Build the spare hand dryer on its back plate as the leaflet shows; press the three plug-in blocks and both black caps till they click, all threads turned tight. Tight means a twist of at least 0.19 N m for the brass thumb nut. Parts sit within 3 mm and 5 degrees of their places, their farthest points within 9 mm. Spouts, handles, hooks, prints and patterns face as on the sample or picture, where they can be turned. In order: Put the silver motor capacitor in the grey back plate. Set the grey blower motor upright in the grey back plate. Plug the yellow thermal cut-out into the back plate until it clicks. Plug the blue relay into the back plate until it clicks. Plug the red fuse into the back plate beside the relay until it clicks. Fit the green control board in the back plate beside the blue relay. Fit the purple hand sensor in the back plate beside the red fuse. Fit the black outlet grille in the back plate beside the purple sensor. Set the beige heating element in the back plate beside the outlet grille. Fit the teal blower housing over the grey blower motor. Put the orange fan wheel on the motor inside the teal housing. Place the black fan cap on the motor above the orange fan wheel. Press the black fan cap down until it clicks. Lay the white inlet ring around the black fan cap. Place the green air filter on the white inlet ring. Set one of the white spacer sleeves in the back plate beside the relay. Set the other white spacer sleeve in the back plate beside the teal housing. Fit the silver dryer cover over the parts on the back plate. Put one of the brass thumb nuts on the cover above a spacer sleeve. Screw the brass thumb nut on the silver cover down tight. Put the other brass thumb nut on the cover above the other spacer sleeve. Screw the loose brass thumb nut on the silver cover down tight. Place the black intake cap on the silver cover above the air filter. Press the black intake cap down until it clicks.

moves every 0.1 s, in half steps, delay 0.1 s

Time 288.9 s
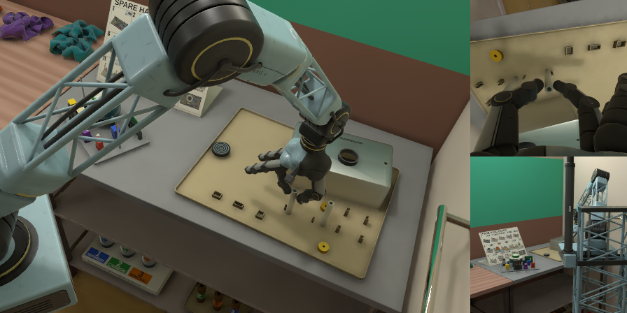C546 R554717436496600503421495561016t500479676i530625657m500518678r470625657e493570378

Rt500505500m500495500
Rt500501500m500499500
Rt500503498i500498502m500494497r500499501
Rt500506497i500493506m500490495r500495504
Rt500508497m500488495r500491508
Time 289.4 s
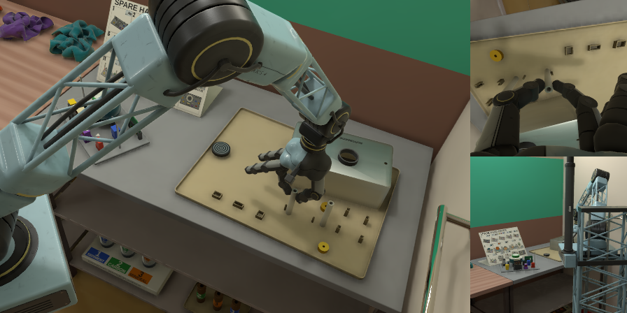C546 R554717436496600503421495561011t500481676i530624658m500516678r470624657e493570378

Ri500493506
Ri500492506r500492506
Ri500492506r500492506
Ri500492506r500492506
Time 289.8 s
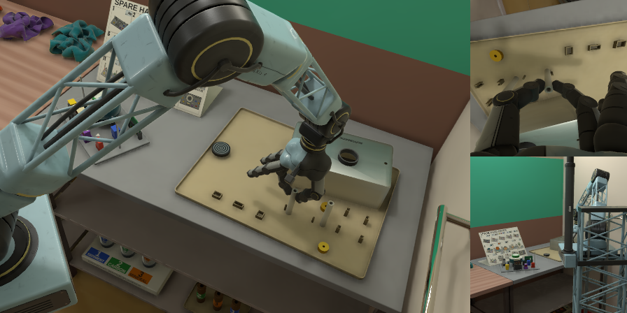C546 R554717436496600503421495561010t500482676i530615665m500515678r470614666e493570378

Ri500492505r500492505
R500496500r500496503
R500482500i500497502
R499464502i500496502r500498501
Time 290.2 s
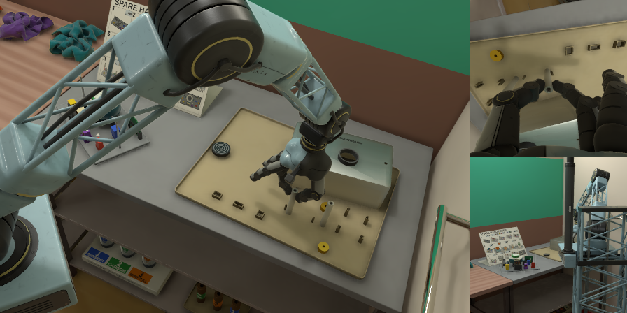C546 R554717436496600503421495561010t500482676i530605672m500515678r470607671e493570378

R497454503i500496502r500500499
R488454504i500498501
R460458515i500497501
R430464530
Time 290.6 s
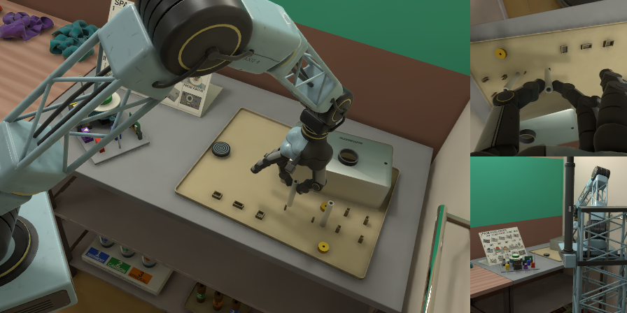C546 R552708437496600503421495561010t500482676i530602673m500515678r470602674e489566376

R408470543500498500500
R401474545i500496502
R399478544499498502500i500495502
R397480543499498502500
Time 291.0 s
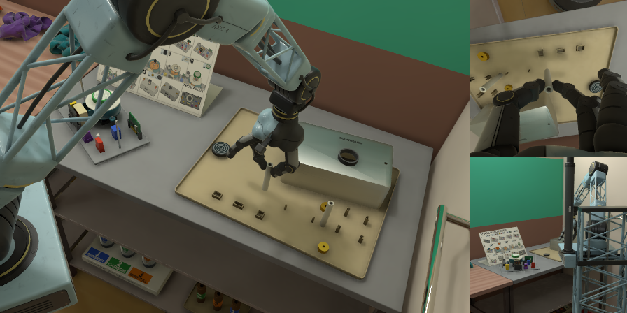C546 R534702445496600503420495560010t500482676i530598675m500515678r470602674e478557379

R396482545
R396482545
R398482546
R398482546500498500500
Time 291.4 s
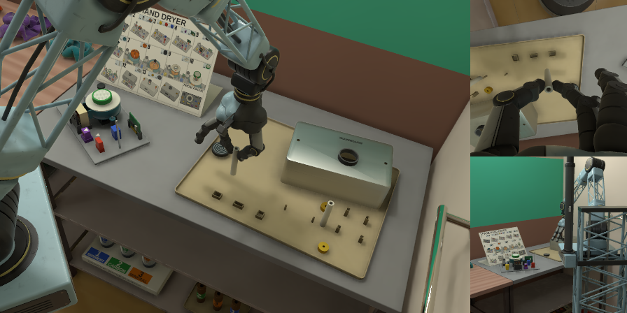C546 R512698454496600503420495560010t500482676i530595676m500515678r470602674e467550384

R396482545
R396482545
R396482545499498502500
R398484546
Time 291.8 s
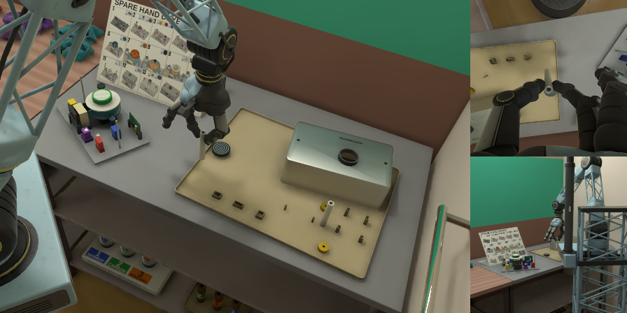C546 R491695463497600502419496559010t500482676i530595676m500515678r470602674e456545388

R398482546
R397482543501498503500
R396482545
R396482545
